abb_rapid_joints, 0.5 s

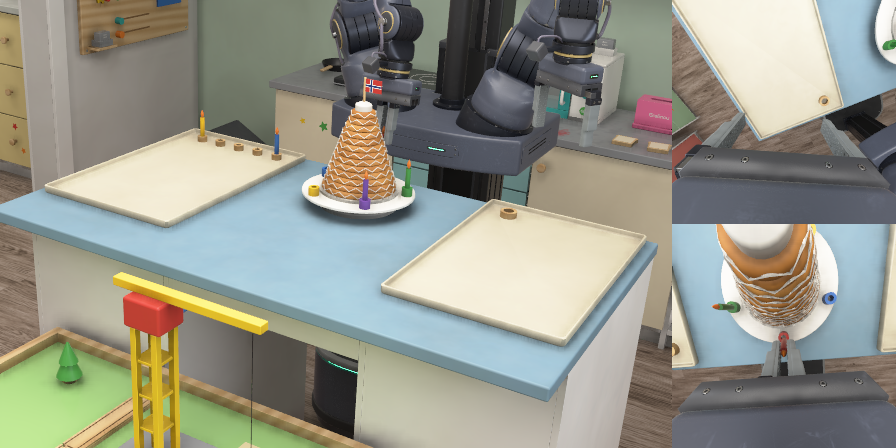R joints -43 37 -1 113 -33 41 68, 367 28 112, 17 0 -99, 0 -100 0, 9. L joints 9 15 -11 90 -17 69 -44, 432 400 218, 0 0 -100, -50 -87 0, 110. Torso joints 461. Base. Camera 2039 865 704, -80 -45 -39, -50 86 5
T_ROB_R: MoveAbsJ [-43.2,37.5,-1.2,112.6,-32.8,41.0,67.6], vmax, fine, tool0;
T_ROB_R: g_MoveTo 8.6;
T_ROB_L: MoveAbsJ [9.4,15.2,-10.7,89.8,-17.2,69.0,-44.3], vmax, fine, tool0;
T_ROB_L: g_MoveTo 109.6;
Set_torso [460.6];
Set_base [0.0,0.0,0.0];

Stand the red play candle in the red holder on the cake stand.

T_ROB_R: MoveAbsJ [-43.0,38.5,-1.4,112.7,-33.0,39.5,68.0], vmax, fine, tool0;
T_ROB_R: g_MoveTo 6.4;
Set_base [0.0,0.1,0.0];
